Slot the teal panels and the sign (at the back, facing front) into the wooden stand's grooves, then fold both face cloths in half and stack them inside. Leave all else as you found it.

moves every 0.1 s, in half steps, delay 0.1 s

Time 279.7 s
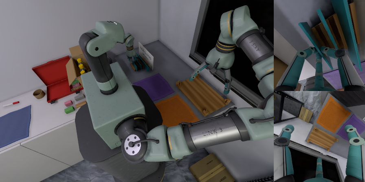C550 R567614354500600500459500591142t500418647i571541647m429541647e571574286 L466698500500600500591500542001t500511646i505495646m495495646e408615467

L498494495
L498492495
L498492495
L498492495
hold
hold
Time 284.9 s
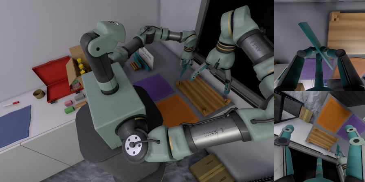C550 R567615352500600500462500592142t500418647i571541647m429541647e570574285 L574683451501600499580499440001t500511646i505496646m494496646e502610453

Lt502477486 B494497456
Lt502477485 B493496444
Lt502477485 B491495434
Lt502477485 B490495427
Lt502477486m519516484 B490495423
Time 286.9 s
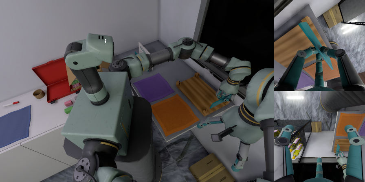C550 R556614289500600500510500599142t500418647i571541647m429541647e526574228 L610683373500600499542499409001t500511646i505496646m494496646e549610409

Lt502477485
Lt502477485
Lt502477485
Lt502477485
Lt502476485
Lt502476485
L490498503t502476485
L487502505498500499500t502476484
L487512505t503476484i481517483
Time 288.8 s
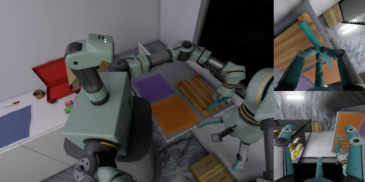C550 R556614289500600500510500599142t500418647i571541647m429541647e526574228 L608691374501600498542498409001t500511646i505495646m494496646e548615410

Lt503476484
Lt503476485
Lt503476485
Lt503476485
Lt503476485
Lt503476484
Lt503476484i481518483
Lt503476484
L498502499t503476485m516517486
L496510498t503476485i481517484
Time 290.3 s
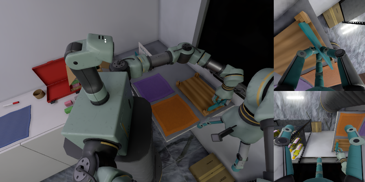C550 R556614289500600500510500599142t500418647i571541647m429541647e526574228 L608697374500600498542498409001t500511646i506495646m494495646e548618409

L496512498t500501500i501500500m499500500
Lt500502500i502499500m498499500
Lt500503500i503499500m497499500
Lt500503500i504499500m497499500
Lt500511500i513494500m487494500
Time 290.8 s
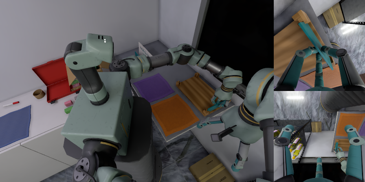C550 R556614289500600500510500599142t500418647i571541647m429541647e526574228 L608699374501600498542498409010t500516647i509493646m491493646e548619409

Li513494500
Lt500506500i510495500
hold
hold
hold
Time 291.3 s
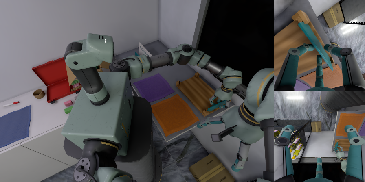C550 R556614289500600500510500599142t500418647i571541647m429541647e526574228 L608699374501600498542498409032t500524647i521488646m480488646e548619409

L496494500
hold
hold
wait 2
L496472498
L492446503
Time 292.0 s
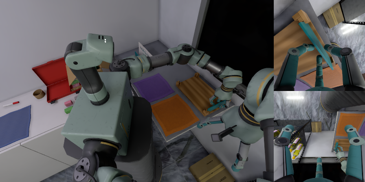C550 R556614289500600500510500599142t500418647i571541647m429541647e526574228 L608698374501600498542498409032t500524647i521488646m479488646e548619409

L473428528500492500500
L449426557500482500500
L426440586500470500500
L412454604500464500500
L404468614499462502500
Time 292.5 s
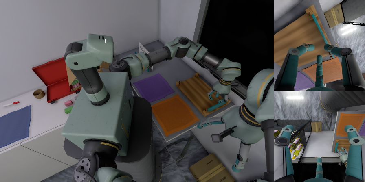C550 R556614289500600500510500599142t500418647i571541647m429541647e526574228 L601687383501600498550498414032t500524647i521488646m479488646e541611424

L402474618499460502500
L402474618499460502500
L401474615502460501500
L401474615502460501500
L400474617502460501500
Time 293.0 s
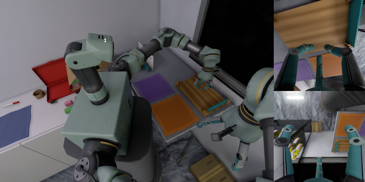C550 R556614289500600500510500599142t500418647i571541647m429541647e526574228 L582681408501600499573498432032t500524647i521488646m479488646e522609446

L400476617501460503500
L400476617501460503500
L400476617501460503500
L402476618500460500500
L400474617500460500500
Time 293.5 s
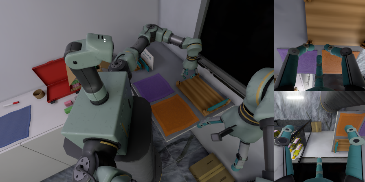C550 R556614289500600500510500599142t500418647i571541647m429541647e526574228 L563677431501600499588499453032t500524647i521488646m479488646e498609460

L400474617500460500500
L400474617501460503500
L402474618501460503500
L403474616501460503500
L403476616502460501500
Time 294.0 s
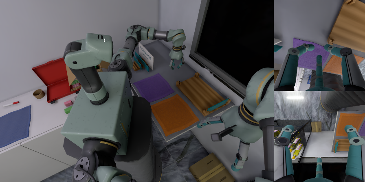C550 R556614289500600500510500599142t500418647i571541647m429541647e526574228 L547673452501600499597499476032t500524647i521488646m479488646e475613466

L402478618502460501500e403522504
L400478617502460501500e411522500
L399480619499460502500e419516497
L400482617499462502500e431512495
L399484619501464503500e438504494
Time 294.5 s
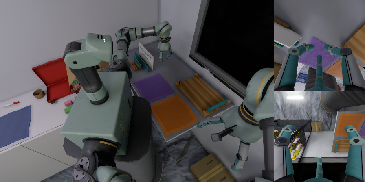C550 R556614289500600500510500599142t500418647i571541647m429541647e526574228 L527669477501600499600499505032t500524647i521488646m479488646e457617466

L400486617502464501500e448504494
L400486617502464501500
L399488619502464501500
L402490618502466501500
L404490612502466501500
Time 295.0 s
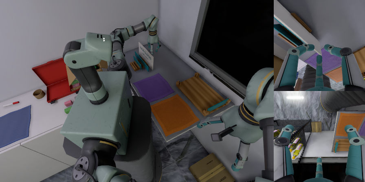C550 R556614289500600500510500599142t500418647i571541647m429541647e526574228 L508667500500600500596500528032t500524647i521488646m479488646e447616465

L417490596502472501500e496496498
L435492575500478500500e503496499
L457494547500486500500
hold
L490494509502496501500
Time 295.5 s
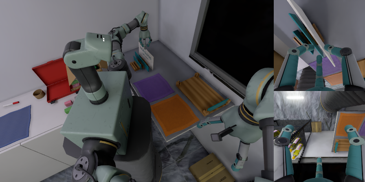C550 R556614289500600500510500599142t500418647i571541647m429541647e526574228 L497667514500600499591500541032t500524647i521488646m479488646e447615465

hold
hold
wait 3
L497498497
L498498495
hold
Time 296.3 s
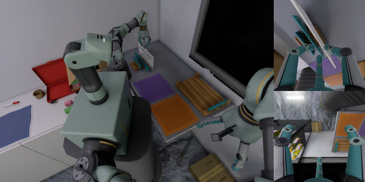C550 R556614289500600500510500599142t500418647i571541647m429541647e526574228 L496667515500600500591500542032t500524647i521488646m479488646e447615465

hold
hold
hold
L499520497
L499540497t500496500i497502500m503502500
L499556497t500495500i496502500
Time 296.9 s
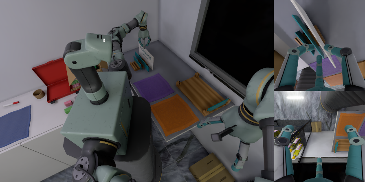C550 R556614289500600500510500599142t500418647i571541647m429541647e526574228 L496668515500600500591500542032t500524647i521488646m479488646e446616465

L499556497t500495500i496502500m503502500
L499540497t500495500i496502500m503502500
L499522497t500495500i496503500m503502500
Lt500495500i496503500m503502500
Lt500495500i496503500m504502500
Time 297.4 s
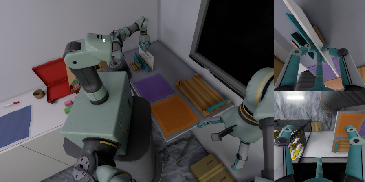C550 R556614289500600500510500599142t500418647i571541647m429541647e526574228 L497677515500600500591500542018t500516647i515491646m484491646e446619465

Lt500495500i496502500m504502500
Lt500495500i496502500m504502500
Lt500500499i495503500m504502500
Lt500501499m499500500
Li495504499
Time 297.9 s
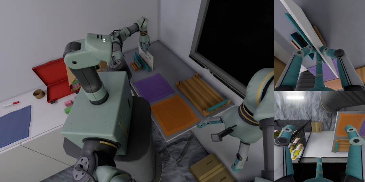C550 R556614289500600500510500599142t500418647i571541647m429541647e526574228 L497677515500600500591500542010t500513647i510493648m488493647e446619465

Li494504499
Li494504499
Lt500492496i490507493m510506495
L496492498t500484491i482512485m519511488
L496470498t500478487i476515478m525515482e507494503
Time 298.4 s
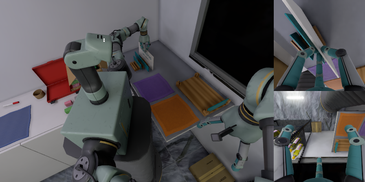C550 R556614289500600500510500599142t500418647i571541647m429541647e526574228 L497677515500600500591500542003t500513646i504495646m492495644e446619465

L499440497i479515481m521512484e509482504
L510412487e511470505
L524398473m520512485e514464503
L554412448
L582440426
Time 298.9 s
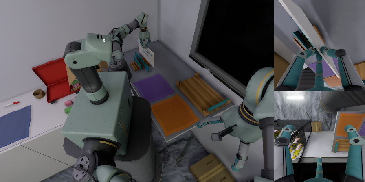C550 R556614289500600500510500599142t500418647i571541647m429541647e526574228 L499665513500600500591500542001t500512646i503495645m493495644e447614465

L604466409
L615484400
L616490396e567504506
L617492394e574504504
L618492393499500497500e583500504
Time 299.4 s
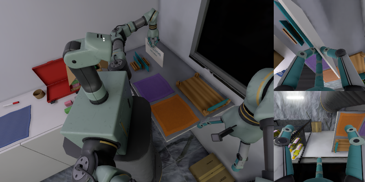C550 R557615289500600500510500599142t500418647i571541647m429541647e526574228 L521660494500600500591500542001t500512646i503495645m493495644e457614466

L619490393e591492500
L619492393e598486497
L619492393
L619492395
L619492395
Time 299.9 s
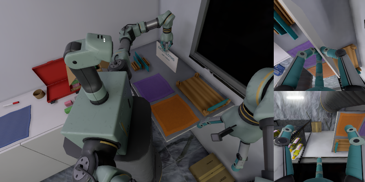C550 R556614289500600500510500599142t500418647i571541647m429541647e526574228 L545659474500600500591500542001t500512646i503495645m493495644e475611466

L617492394
L617492394501500498500
L618492393e623480459
L619492393e628478451
L619492393
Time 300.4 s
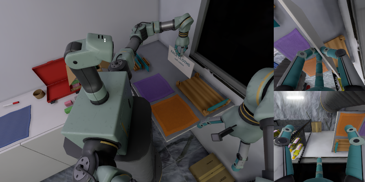C550 R556614289500600500510500599142t500418647i571541647m429541647e526574228 L565659456500600500591499542001t500512646i503495645m493495644e497608460

L619492395
L619492395
L619492395
L619492395
L617492394
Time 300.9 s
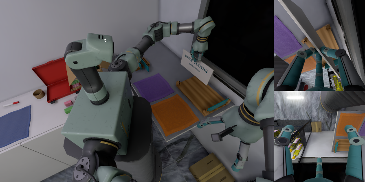C550 R557614289500600500510500599142t500418647i571541647m429541647e526574228 L589658437500600500591499542001t500512646i503495645m493495644e521605446

L614492396501500498500
L607496401
L584508422
L557522446
L527522470
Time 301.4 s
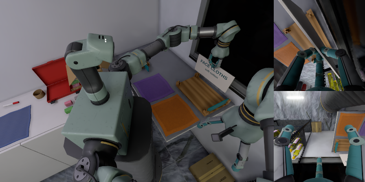C550 R557614289500600500510500599142t500418647i571541647m429541647e526574228 L611659418501600500591499542001t500512646i503495645m493495644e540605426

L510514487t500481489
hold
L497498497
hold
hold
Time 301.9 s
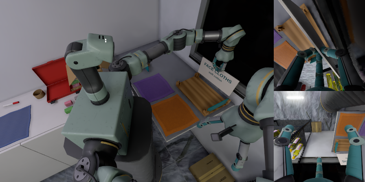C550 R556614289500600500510500599142t500418647i571541647m429541647e526574228 L613661417501600500591499542001t500512646i503495645m493495644e541606423

hold
hold
hold
hold
L494494500
hold
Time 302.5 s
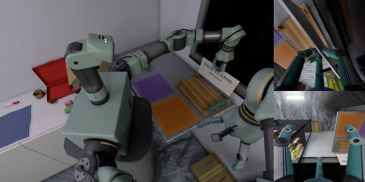C550 R556614289500600500510500599142t500418647i571541647m429541647e526574228 L613661416501600500591499542001t500512646i503495645m493495644e541606423

hold
L494496498
hold
L494496498
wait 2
L495496496503504497500
L493500495504506495500
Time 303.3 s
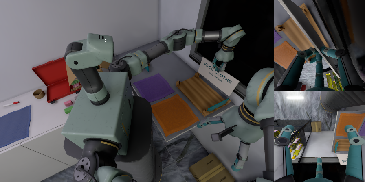C550 R556614289500600500510500599142t500418647i571541647m429541647e526574228 L612661416501600501591499542001t500512646i503495645m493495644e541606424

L495512496505506493500
L494524498
L496532498
L494532498
L497526497
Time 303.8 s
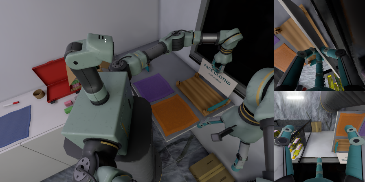C550 R556614289500600500510500599142t500418647i571541647m429541647e526574228 L612667416504600503592495539001t500512646i503495645m493495644e540609426

L495518496
L494512498
L494508498
L496506498
L496504498
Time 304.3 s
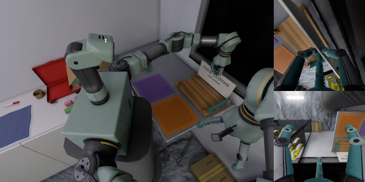C550 R556614289500600500510500599142t500418647i571541647m429541647e526574228 L612670416504600503592495539001t500512646i503495645m493495644e539611426

hold
hold
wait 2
L495504496
L494512498
L496522498
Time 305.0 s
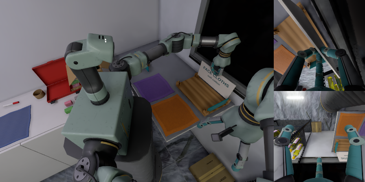C550 R556614289500600500510500599142t500418647i571541647m429541647e526574228 L612671416504600503592495539001t500512646i503495645m493495644e539612426

L496526498
L497526497
L497522497t500485492i484512487m515509490
L497516497t500495498i494504496m506503497
L496508498t500501500i501500500m499500500
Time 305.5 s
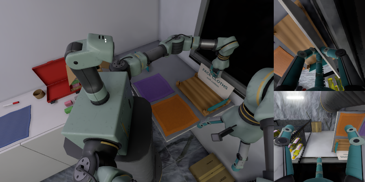C550 R557614289500600500510500599142t500418647i571541647m429541647e526574228 L612676416504600503592495539002t500512646i503495645m493495644e540615426

Lt500502500i502499500m498499500
Lt500503500i502499500m497499500
Lt500503500i503498500m497498500
Lt500511500i515493500m491495501
Lt500509500i515494501m491495502
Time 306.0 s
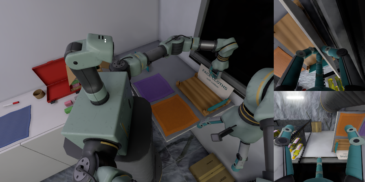C550 R556614289500600500510500599142t500418647i571541647m429541647e526574228 L612677416504600503592495539010t500516646i507493646m489493644e539615426

Lt500506500i512496501m492496502
hold
L495492496
L495470496
L491446501500502500500
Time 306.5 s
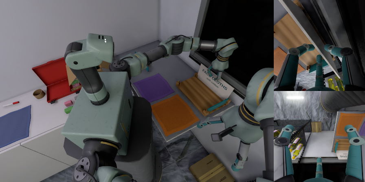C550 R556614289500600500510500599142t500418647i571541647m429541647e526574228 L612677416504600503592495539031t500524646i520488646m480488646e539615426

L468434519499508502500
L439442544499514502500
L410470567499522502500
L390500583499526502500
L380520591499530502500
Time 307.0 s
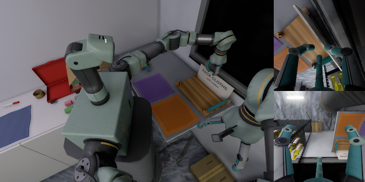C550 R556614289500600500510500599142t500418647i571541647m429541647e526574228 L602668425504600502595496530031t500524646i520488646m480488646e530610438

L377530594498530504500
L375534594498530504500
L376534592498530504500
L376534592498530504500
L376534592498530504500
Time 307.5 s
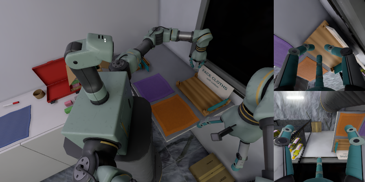C550 R556614289500600500510500599142t500418647i571541647m429541647e526574228 L581675441502600501599498513031t500524646i520488646m480488646e508613455

L378532593499530502500
L381532590499530502500
L397526577499526502500
L417522561499520502500
L447512539
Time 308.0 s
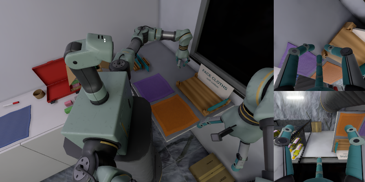C550 R556614289500600500510500599142t500418647i571541647m429541647e526574228 L559681459501600500600499494031t500524646i520488646m480488646e487613463

L471506518
hold
L496498500502502501500
hold
L496496498
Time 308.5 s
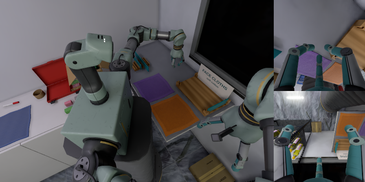C550 R557614289500600500510500599142t500418647i571541647m429541647e526574228 L555683462500600500599500490031t500524646i520488646m480488646e484613464

L497496497500500500500
hold
hold
B500500503
B501501513
B503502528
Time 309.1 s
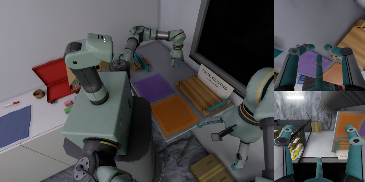C550 R557614291500600500508500600142t500418647i571541647m429541647e528574229 L552682465500600500600500492031t500524646i520488646m480488646e483613465

B505503543
B506505555
B507506565
B507506572
B508506576
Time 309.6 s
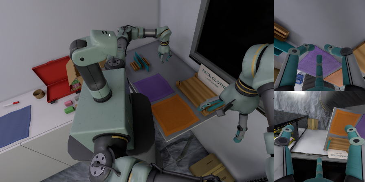C550 R565615319500600500486500599142t500418647i571541647m429541647e548574249 L522683487500600500599500514031t500524646i520488646m480488646e457613471

B508506577
B507506575
B506506570
B506505561
B506504550
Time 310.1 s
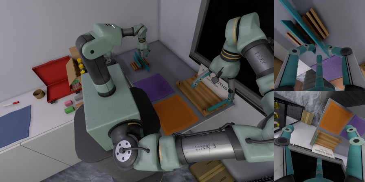C550 R566614348500600500464500593142t500418647i571541647m429541647e567574280 L485683501500600500593500536031t500524646i520488646m480488646e422613471

B504503536
B502502521
L500494496
hold
hold
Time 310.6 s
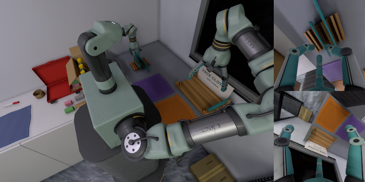C550 R565614357500600500457500590142t500418647i571541647m429541647e571574289 L474683504500600500591500542031t500524646i520488646m480488646e412613470

hold
hold
R498498499 L502520501
L504540500
L507560499
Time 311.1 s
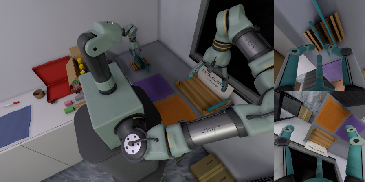C550 R565614357500600500457500590142t500418647i571541647m429541647e571574289 L474686505500600500591500542031t500524646i520488646m480488646e413614470

L507568499t500496500i497502500m503502500
L505566498500502500500i496502500m504502500
L501560498t500495500i496502500
L499540497t500495500i496502500m504502500
Lt500496500i496502500m504502500
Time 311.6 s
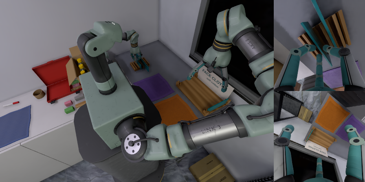C550 R565614357500600500457500590142t500418647i571541647m429541647e571574289 L475697505500600500591500542022t500519646i517490647m484491646e417616471

Lt500496500i496502500m504502500
Lt500496500i496503500m504502500
Lt500496500i496503500m504503500
Lt500495500i496503500m504503500
Lt500497500i495503500m504503500
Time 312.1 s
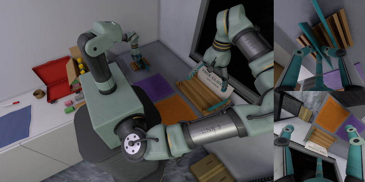C550 R565614357500600500457500590142t500418647i571541647m429541647e571574289 L475698505500600500591500542010t500513647i511493647m489493647e417617471

Lt500501500i495503500m500501500
Li494504499m500500499
L499498497i494504499
Lt500490496i490506493m511506494
Lt500481491i481511485m520512487
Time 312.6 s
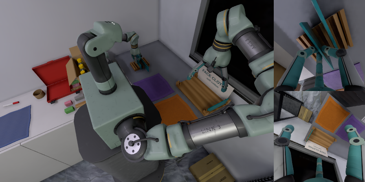C550 R565614357500600500457500590142t500418647i571541647m429541647e571574289 L475698505500600500591500542003t500513647i505496647m493495645e417617471

Lt500476486i476515478m526515481
Lt500478487i477515480m523514482
hold
L501496498
hold
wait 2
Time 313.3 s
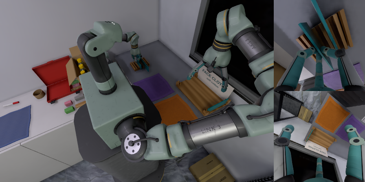C550 R565614357500600500457500590142t500418647i571541647m429541647e571574289 L475699505500600500591500542001t500512646i505496646m494496645e418617471

L500470496
L502442496500498500500
L511412489500494500500
L525398482500488500500
L553414461500476500500
